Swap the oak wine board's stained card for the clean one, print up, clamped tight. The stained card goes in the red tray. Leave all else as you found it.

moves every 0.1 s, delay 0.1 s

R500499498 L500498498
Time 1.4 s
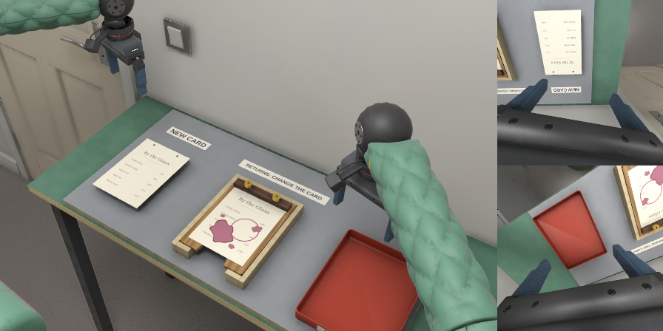C545 R552696414500600500433500575110e562661289 L427695524500600500433500575110e308646480

B498503499
B491510497
B483520494
B474531491
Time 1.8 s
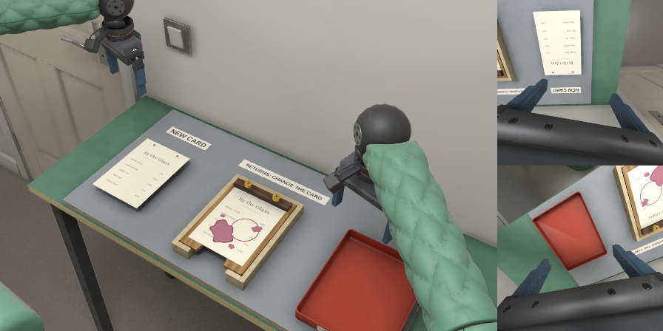C545 R552696414500600500434500575110e560660289 L427695524499600500434500575110e306646480

B467540488
B462546486
B460549486
B457552485
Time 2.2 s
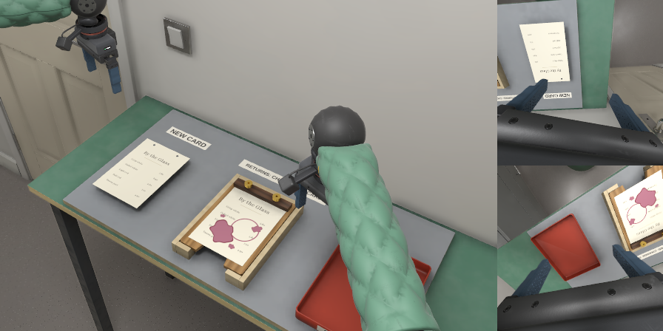C545 R531695411500600500436500577110e539660286 L410695526500600500436500577110e292646486

B458551485
B462546486
B466542488
R502500498 B472534491
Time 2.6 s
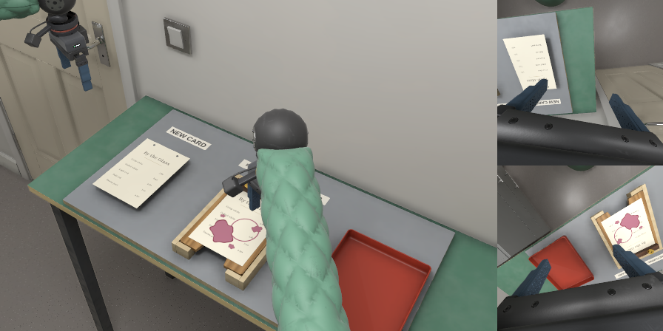C545 R509696410500600500440500580110e512661285 L393695529500600500440500580110e273646494

B481523494
B490512496
hold
L502498498
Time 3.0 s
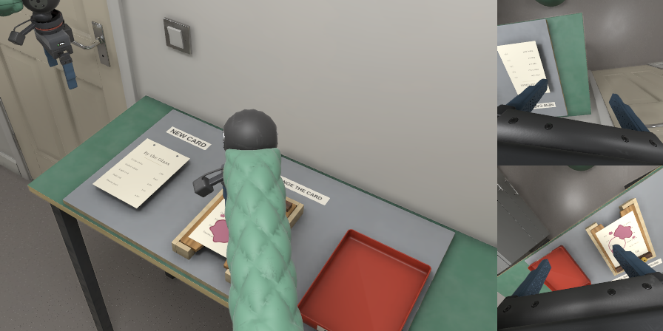C545 R500696410500600500441500581110e498661284 L386695531500600500441500581110e264645498

hold
hold
hold
hold
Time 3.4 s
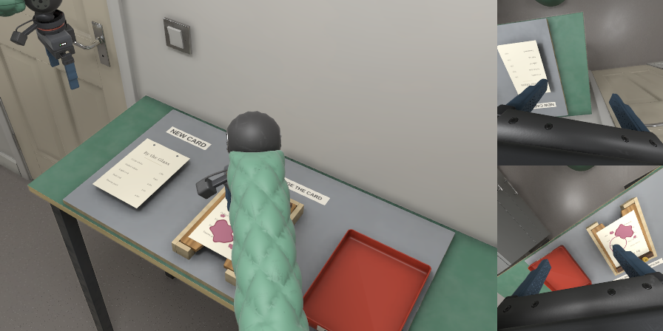C545 R500696409500600500441500581110e497661284 L386695531500600500441500581110e263646498

hold
hold
hold
hold
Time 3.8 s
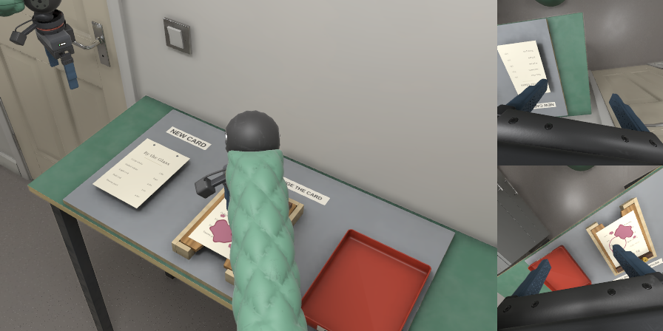C545 R500696409500600500441500581110e497661284 L386695531500600500441500581110e264646498

hold
R499494499e502497505 L499494498e508494502
R500487498e502490505 L500487498e508487502
R500479498e502483505 L500478498e508479502
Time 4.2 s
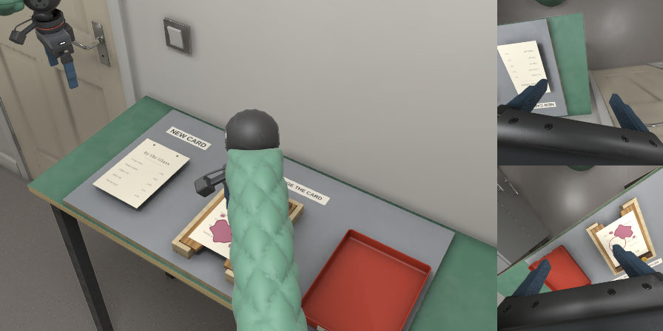C545 R500695410500600499441500581110e497660284 L386695531500600500441500581110e263645498

R500474498e502480506 L500473498e508476502
R500470498e501477507 L499469498e508473501
R500474498e501478506 L499473499e508475502
R499476499e501479506 L499475499e508476502
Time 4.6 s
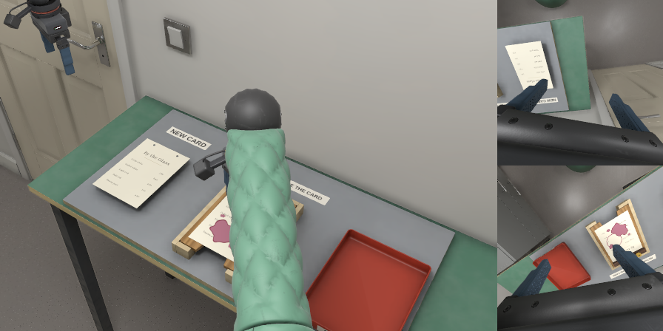C545 R500684409500600500441500581110e497651284 L386683531500600500441500581110e264636498

R499478499e502481506 L500477499e508477502
R500477499e502481506 L500477498e508477502
R500478498e502481505 L500478498e508478503
R500477498e502480505 L500477498e508477502
